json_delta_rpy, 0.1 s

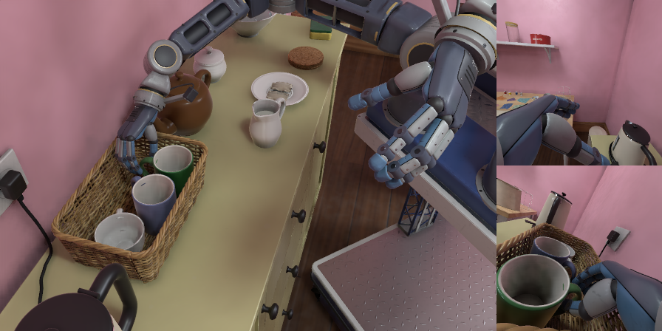R 781 -284 77, 6 43 -90, 92 33 22, 25, tips 13 20 105, 18 58 105, 3 59 105, -10 59 102. L 648 164 451, 74 -31 -59, -41 -91 -5, 81, tips 13 10 103, 18 -89 104, 3 -89 105, -11 -90 102. Camera 922 431 762, -33 -63 -70, -88 47 0

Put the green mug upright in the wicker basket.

{"right": {"position": {"x": -1.5, "y": -3.5, "z": 18.1}}}
